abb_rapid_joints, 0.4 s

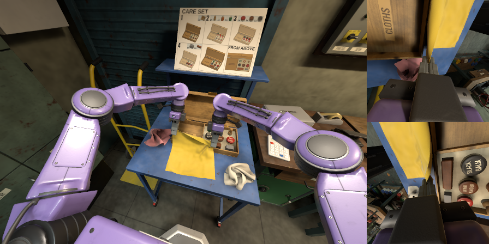R joints 105 3 59 57 -9 -111 -12, 527 -24 902, -37 -1 -93, 93 2 -37, 2. L joints 114 24 52 71 -13 -112 -19, 535 186 921, -36 4 -93, -93 -2 36, 6. Torso joints 691. Base. Camera 130 23 1411, 69 20 -69, 27 -96 0
T_ROB_R: MoveAbsJ [105.4,3.1,59.1,56.7,-9.1,-110.6,-11.8], vmax, fine, tool0;
T_ROB_R: g_MoveTo 2.3;
T_ROB_L: MoveAbsJ [113.6,23.8,51.9,70.8,-12.8,-112.1,-19.3], vmax, fine, tool0;
T_ROB_L: g_MoveTo 5.6;
Set_torso [690.5];
Set_base [0.0,0.0,0.0];

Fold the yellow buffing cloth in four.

T_ROB_R: MoveAbsJ [109.2,7.5,59.1,68.3,-17.0,-101.1,-13.0], vmax, fine, tool0;
T_ROB_R: g_MoveTo 0.0;
T_ROB_L: MoveAbsJ [120.8,33.4,51.6,90.9,-26.0,-96.7,-15.6], vmax, fine, tool0;
T_ROB_L: g_MoveTo 0.0;
Set_base [0.1,0.0,0.0];
